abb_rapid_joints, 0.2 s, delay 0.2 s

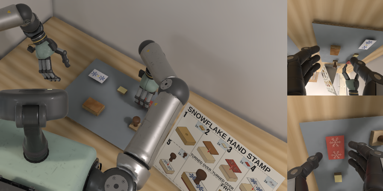R joints 108 14 -129 65 -65 31 -25, 662 -172 64, -1 0 -100, -97 24 1, 59, tips 0 -38 145, 23 38 147, 0 38 147, -23 38 147. L joints 113 43 -119 85 -55 46 -50, 588 184 145, -10 -56 -82, 98 -19 1, 69, tips 0 44 145, 23 -43 146, 0 -42 147, -23 -42 147. Torso joints 648. Base. Camera -543 -383 1603, 61 12 -78, 32 -94 10
T_ROB_R: MoveAbsJ [108.4,13.6,-129.4,64.7,-65.2,30.9,-24.5], vmax, fine, tool0;
T_ROB_R: g_MoveTo 58.7;
T_ROB_R: Set_thumb [0.0,-38.3,145.0];
T_ROB_R: Set_index [23.0,38.0,147.0];
T_ROB_R: Set_middle [0.0,38.1,147.0];
T_ROB_R: Set_ring [-23.0,38.0,147.1];
T_ROB_L: MoveAbsJ [112.6,43.2,-119.2,84.8,-54.9,45.9,-49.5], vmax, fine, tool0;
T_ROB_L: g_MoveTo 69.0;
T_ROB_L: Set_thumb [0.0,44.3,145.4];
T_ROB_L: Set_index [23.0,-42.5,146.4];
T_ROB_L: Set_middle [0.0,-42.3,146.8];
T_ROB_L: Set_ring [-23.0,-42.1,146.8];
Set_torso [647.8];
Set_base [0.0,0.0,0.0];

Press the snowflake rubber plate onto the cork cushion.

T_ROB_R: MoveAbsJ [104.1,14.2,-126.6,63.2,-65.9,27.0,-25.9], vmax, fine, tool0;
T_ROB_R: g_MoveTo 45.7;
T_ROB_R: Set_thumb [0.0,-31.1,144.9];
T_ROB_R: Set_index [23.0,30.2,146.5];
T_ROB_R: Set_middle [0.0,30.2,146.5];
T_ROB_R: Set_ring [-23.0,30.1,146.6];
T_ROB_L: MoveAbsJ [112.6,43.3,-119.2,84.8,-54.8,45.8,-49.5], vmax, fine, tool0;
T_ROB_L: g_MoveTo 68.4;
T_ROB_L: Set_thumb [0.0,44.1,145.5];
T_ROB_L: Set_index [23.0,-42.8,146.4];
T_ROB_L: Set_middle [0.0,-42.2,147.1];
T_ROB_L: Set_ring [-23.0,-41.5,146.8];
Set_base [0.0,0.2,0.0];
